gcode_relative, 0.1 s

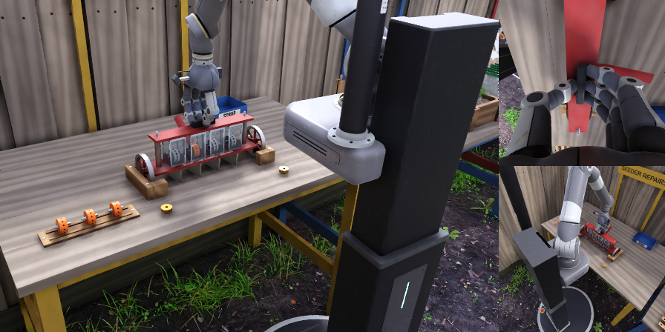R 542 181 181, 0 0 -100, 100 8 0, 10, tips 0 -19 175, 30 14 177, 0 14 178, -30 14 178. Base. Camera -634 756 719, 74 -48 -47, -52 -85 4

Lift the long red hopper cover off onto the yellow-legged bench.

G91 G1 X-0.9 Y-0.4 Z0.5 A0.0 B0.0 C0.0 S0.6
M100 (middle) 0.0 -1.6 -0.4
